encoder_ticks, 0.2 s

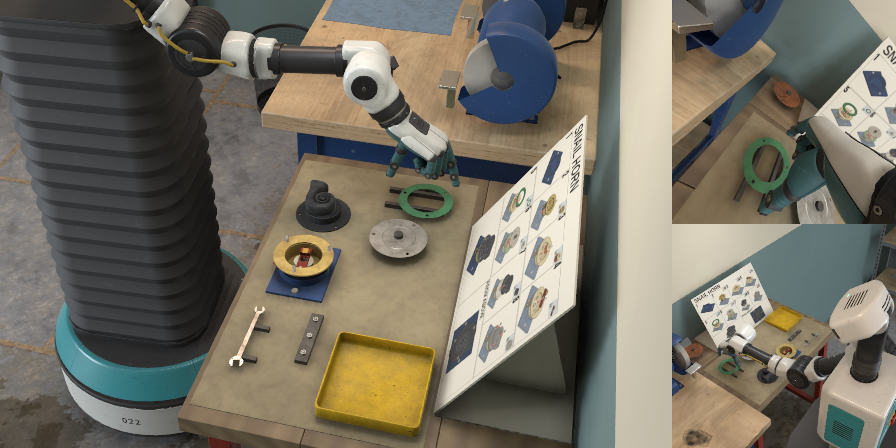R joints 41 -1 53 -5 -57 6, 660 -226 64, 0 0 -100, 100 -8 0, 72, tips 15 -12 123, 15 105 124, 6 43 74, -10 40 66, -21 39 60. Torso joints 450. Base. Camera 726 -1465 1010, -14 75 -65, 98 18 0
2510,2034,2650,1995,1404,2118,72,15,-12,123,15,105,124,6,43,74,-10,40,66,-21,39,60,450,0,0,2048

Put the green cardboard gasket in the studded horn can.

2526,2036,2597,2000,1441,2113,72,15,-12,124,15,105,124,6,44,75,-10,40,66,-21,39,60,450,0,0,2048
